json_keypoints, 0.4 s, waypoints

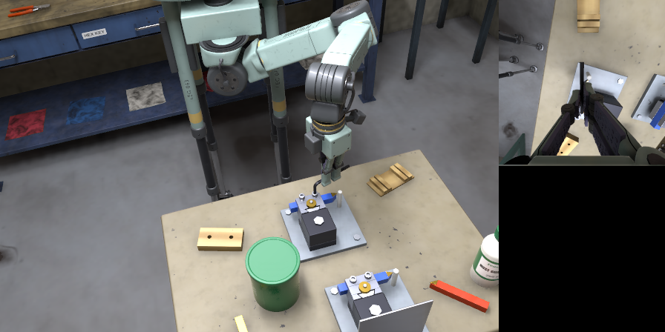R 650 190 123, 0 2 -100, 91 42 1, 4. Base. Camera 1336 40 903, -69 -2 -72, 9 99 -11
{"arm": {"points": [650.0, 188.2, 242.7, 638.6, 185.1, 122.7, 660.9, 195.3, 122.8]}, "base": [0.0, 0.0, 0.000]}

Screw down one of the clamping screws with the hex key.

{"arm": {"points": [661.3, 191.4, 241.4, 650.9, 191.7, 121.4, 671.2, 194.3, 121.4]}, "base": [0.0, 0.1, 0.000]}
